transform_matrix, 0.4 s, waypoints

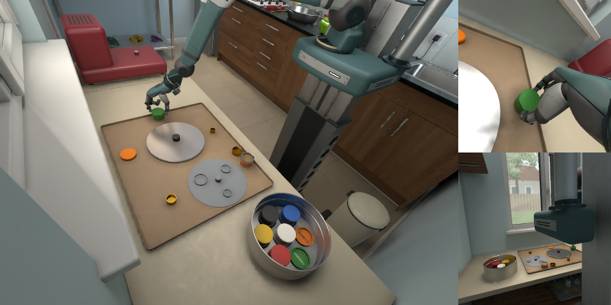R 588 -341 49, 4 5 -100, 77 -64 0, 34, tips 15 13 124, 15 80 125, 6 43 73. Base. Camera 815 434 626, -46 -53 -71, -83 54 14
matrix: 0.637 0.770 0.043 0.588 0.768 -0.638 0.051 -0.341 0.067 0.001 -0.998 0.049; gripper: 0.034; thumb: 0.015 0.013 0.124; index: 0.015 0.080 0.125; middle: 0.006 0.043 0.073
base: 0.000 0.000 0.000

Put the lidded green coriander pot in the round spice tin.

matrix: 0.637 0.770 0.043 0.581 0.768 -0.638 0.051 -0.300 0.067 0.001 -0.998 0.102; gripper: 0.017; thumb: 0.016 0.028 0.122; index: 0.016 0.066 0.123; middle: 0.006 0.043 0.069
base: 0.000 0.000 0.001
